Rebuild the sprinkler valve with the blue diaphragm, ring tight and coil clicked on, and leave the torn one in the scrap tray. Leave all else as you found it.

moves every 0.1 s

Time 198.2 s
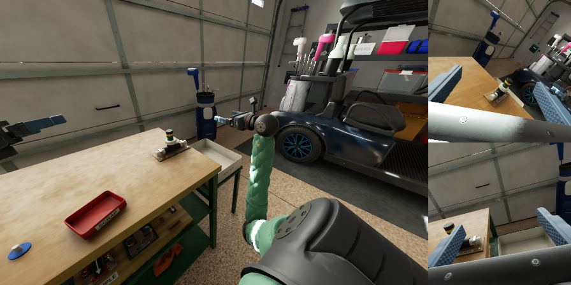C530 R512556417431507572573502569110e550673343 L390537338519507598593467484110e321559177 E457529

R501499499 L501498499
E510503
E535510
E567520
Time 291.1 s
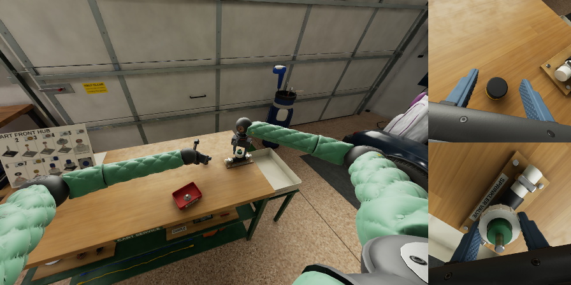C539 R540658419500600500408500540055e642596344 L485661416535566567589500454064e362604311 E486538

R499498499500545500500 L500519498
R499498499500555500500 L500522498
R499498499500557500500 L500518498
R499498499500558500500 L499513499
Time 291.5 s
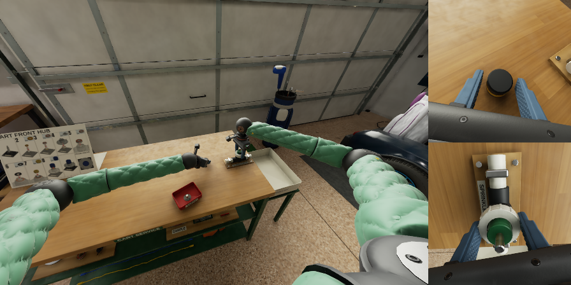C539 R540658419500600500463500593055e642599343 L486670416535566567589500454050e363609310 E486538

R499498499500557500500 L499506499500500500460
R499498499500558500500 L499501499500500500460
R499498499500557499500 L500499498500500500490
R499498499500558499500 L500499498500500500490
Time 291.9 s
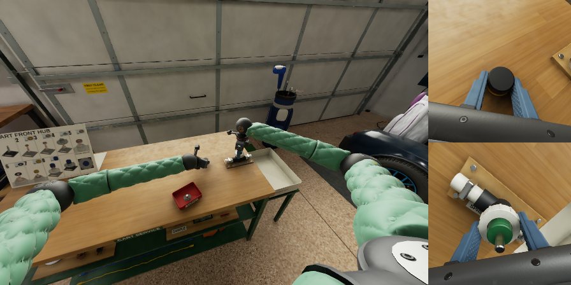C539 R540658418500600500536500593055e641604342 L486671416534566567589500454035e364610310 E486538

R499498499500557500500 L500499499500500500490
R499498499500557500500
R499498500500557500500
R499498500500557500500
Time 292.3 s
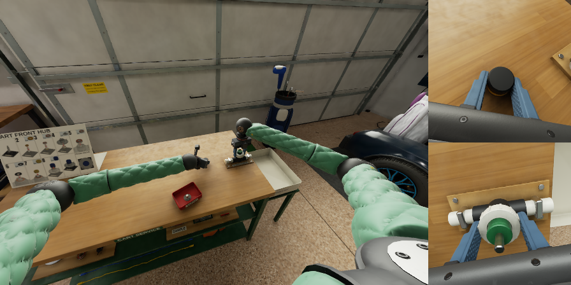C539 R540658418500600500597500526055e640609340 L486671416535566567589500454035e364610310 E486538

R499498500500557500500
R499498500500557500500
R499498500500557500500
R500498500500558500500
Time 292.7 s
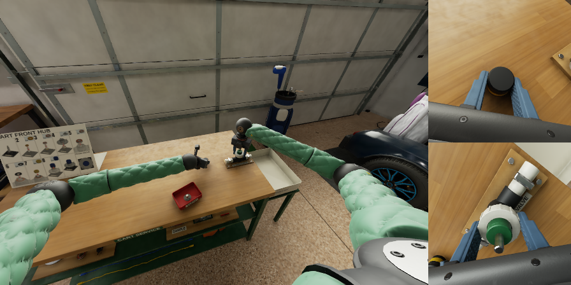C539 R540659419500600500584500446055e638614339 L486671416535566567589500454035e364610310 E486538

R500498500500557500500
R500498500500558499500e485522497
R500498500500557500500
R500498499500557500500
